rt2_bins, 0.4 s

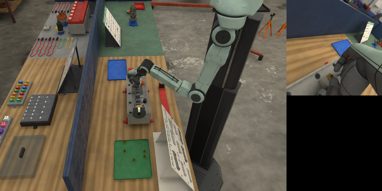R 127 -500 196, 0 0 -100, -40 -92 0, 8, tips 22 37 129, 24 76 130, 8 52 89, -14 48 80. Base. Camera 1145 248 1247, -62 -41 -67, -56 83 2

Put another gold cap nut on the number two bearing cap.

0 181 111 146 128 128 107 238 128 128 128 128 128 128 128 128 128 128 128 128 128 128 128
